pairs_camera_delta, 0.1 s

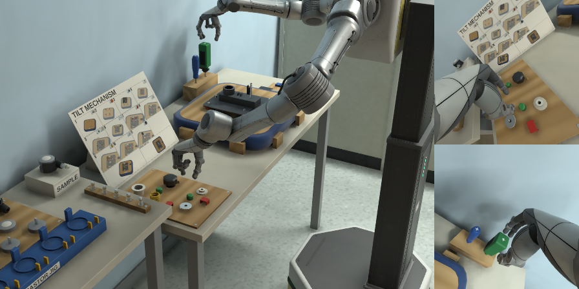R -34 -468 2674, 0 88 48, -88 -23 42, 51, tips 13 18 134, 25 85 136, 7 84 135, -11 44 71. L -90 91 1966, 1 88 48, 88 22 -43, 15, tips 15 -29 134, 16 -72 135, 7 -47 80, -11 -43 71. Base. Camera 1116, 0 -88 -48

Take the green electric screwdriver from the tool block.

R: position x=-10 y=+2 z=+8 rotation rx=+0.0 ry=-0.2 rz=-0.2 grip=+1 thumb thumb_x=+0 thumb_y=+0 thumb_z=+0 middle middle_x=+0 middle_y=+0 middle_z=+0 ring ring_x=+0 ring_y=+0 ring_z=+0 | L: position x=+0 y=+0 z=+0 grip=+1 thumb thumb_x=+0 thumb_y=+0 thumb_z=+0 index index_x=+0 index_y=+0 index_z=+0 middle middle_x=-1 middle_y=+0 middle_z=+0 ring ring_x=+0 ring_y=+0 ring_z=+0 | base forward=+0 left=+0 turn_left=+0.0
